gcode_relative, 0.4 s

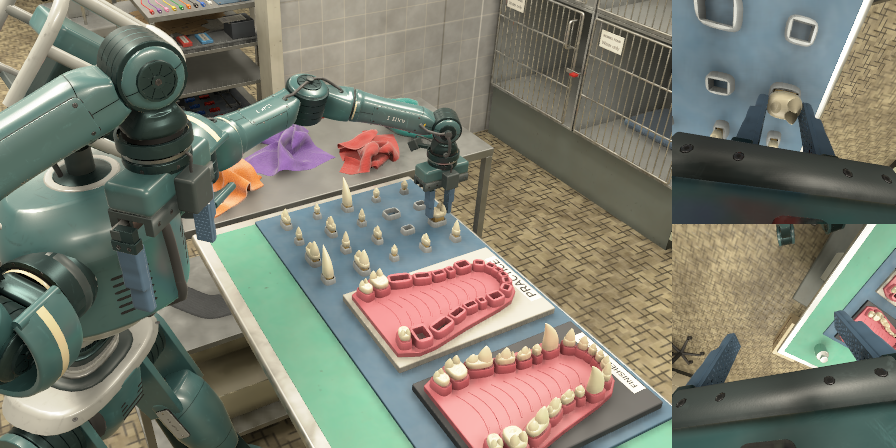R 300 -186 477, 0 0 -100, 0 100 0, 110. L 402 652 46, 0 0 -100, 69 73 0, 36. Base. Camera 654 -656 910, -29 77 -57, 94 35 -1

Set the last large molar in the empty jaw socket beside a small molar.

T2 G91 G1 X5.9 Y-34.9 Z53.9 A0.1 B-0.1 C-8.3 S1.2
